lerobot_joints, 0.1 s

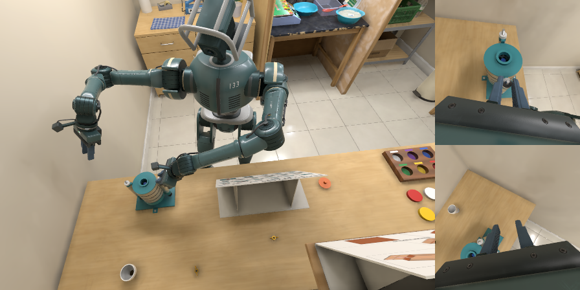R joints 126 85 -106 112 -106 91 56, 440 -477 324, 42 -28 -86, -54 -84 1, 34. L joints 101 -1 -112 77 -51 30 -31, 454 -213 202, 0 -70 -71, -100 -1 1, 19. Torso joints 414. Base. Camera 775 129 983, -55 -13 -83, -16 99 -6
{"right_j1.pos": 125.9, "right_j2.pos": 84.8, "right_j3.pos": -106.0, "right_j4.pos": 111.6, "right_j5.pos": -105.8, "right_j6.pos": 91.4, "right_j7.pos": 56.5, "right_grip.pos": 31, "left_j1.pos": 100.8, "left_j2.pos": -1.4, "left_j3.pos": -111.6, "left_j4.pos": 76.9, "left_j5.pos": -50.8, "left_j6.pos": 30.5, "left_j7.pos": -31.3, "left_grip.pos": 17, "t1.pos": 413.9, "forward.pos": 0.0, "left.pos": 0.0, "turn_left.pos": 0.0}

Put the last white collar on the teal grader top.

{"right_j1.pos": 125.9, "right_j2.pos": 84.8, "right_j3.pos": -106.0, "right_j4.pos": 111.6, "right_j5.pos": -105.8, "right_j6.pos": 91.5, "right_j7.pos": 56.5, "right_grip.pos": 31, "left_j1.pos": 100.6, "left_j2.pos": -1.4, "left_j3.pos": -111.7, "left_j4.pos": 77.0, "left_j5.pos": -50.9, "left_j6.pos": 30.2, "left_j7.pos": -31.3, "left_grip.pos": 31, "t1.pos": 413.7, "forward.pos": 0.0, "left.pos": -0.1, "turn_left.pos": 0.0}
